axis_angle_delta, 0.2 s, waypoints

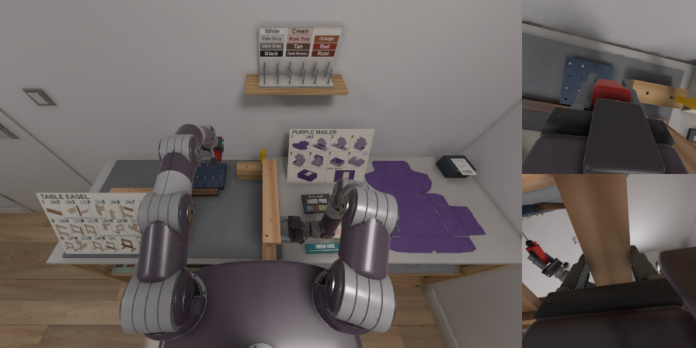R 324 -48 141, 2 100 -1, -100 2 0, 70. L 713 202 205, 48 1 -88, 2 -100 -1, 46. Base. Head -1 53. Camera 18 -2 922, 60 -1 -80, -2 -100 0

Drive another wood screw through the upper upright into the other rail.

right position: 0.0 0.0 0.0; rotation: 0.97 0.19 -0.13 0.2; gripper: 5.9
left position: -0.1 -0.1 -0.1; rotation: 0.75 -0.66 -0.08 0.3; gripper: 3.7
base: 0.0 0.0 0.0
